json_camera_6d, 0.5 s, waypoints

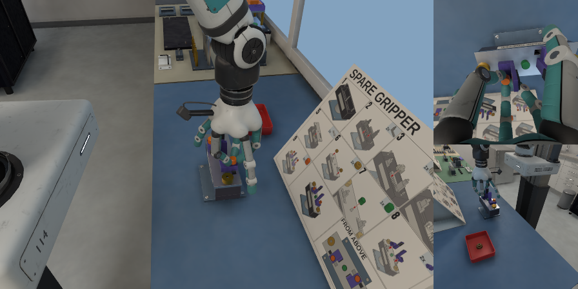R 35 28 646, 0 76 64, 78 -40 48, 11, tips 0 -13 146, 89 -29 145, 8 11 146, -8 11 147, -89 -29 145. Camera 548, 0 -77 -64
{"arm": {"position": [0.035, 0.028, 0.646], "rotation": [-0.623, -0.505, 0.598, 0.783, -0.400, 0.477], "gripper": 0.011, "thumb": [0.000, -0.013, 0.146], "index": [0.089, -0.029, 0.145], "middle": [0.008, 0.011, 0.146], "ring": [-0.008, 0.011, 0.147], "little": [-0.089, -0.029, 0.145]}}

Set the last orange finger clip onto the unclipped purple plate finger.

{"arm": {"position": [0.036, 0.028, 0.646], "rotation": [-0.633, -0.499, 0.591, 0.774, -0.409, 0.484], "gripper": 0.027, "thumb": [0.000, -0.021, 0.146], "index": [0.099, -0.032, 0.139], "middle": [0.013, 0.017, 0.146], "ring": [-0.013, 0.018, 0.147], "little": [-0.100, -0.032, 0.139]}}
